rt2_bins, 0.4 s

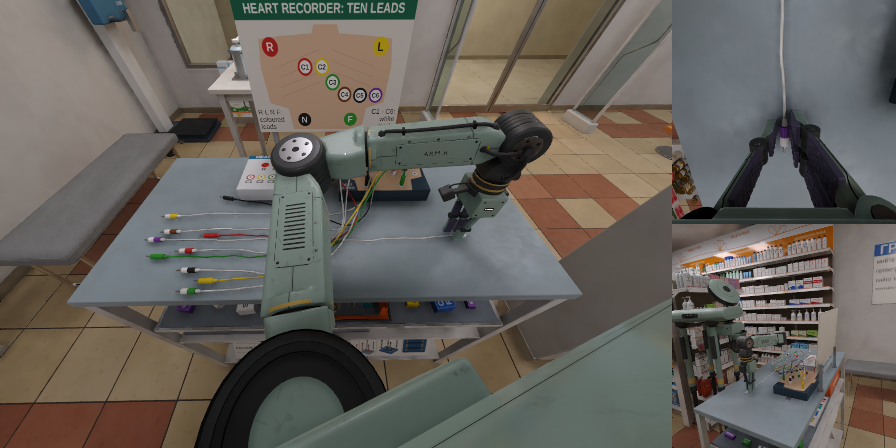R 445 -428 908, 0 0 -100, 94 -34 0, 17. Base. Camera 228 -27 1343, 60 -23 -76, -36 -93 0

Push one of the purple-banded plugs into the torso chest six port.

0 129 128 119 128 128 128 255 128 128 128
